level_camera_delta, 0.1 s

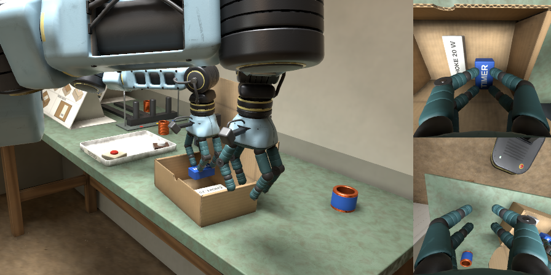R 90 308 657, 0 100 0, -79 0 61, 32, tips 19 -24 131, 19 24 131, -19 24 131, -19 -24 131. L 10 380 928, 6 100 4, -53 0 85, 16, tips 19 20 129, 19 -13 129, -19 -13 129, -19 20 130. Base. Camera 454, 1 32 95, 100 -4 0

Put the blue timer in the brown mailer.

R500500500500500500499t500500500i500500500m500500500r500500500 L502539502500500499485t500491497i500517492m500516492r500482493
